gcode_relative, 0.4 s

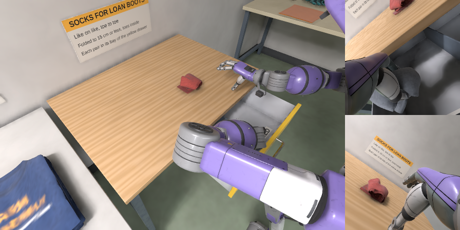R 582 -213 920, 64 0 -77, 77 2 64, 96, tips 15 -12 123, 21 106 124, 4 106 125, -13 107 122. L 420 14 754, 0 1 -100, -100 0 0, 13, tips 15 -26 125, 21 -55 126, 4 -54 126, -13 -48 122. Base. Camera 246 455 1477, 48 -45 -75, -70 -71 -3

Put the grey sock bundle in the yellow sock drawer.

T1 G91 G1 X67.7 Y24.9 Z0.5 A-0.6 B16.2 C2.8 S96.0
T2 G91 G1 X-1.0 Y-45.8 Z-53.7 A-0.4 B0.1 C0.1 S0.0
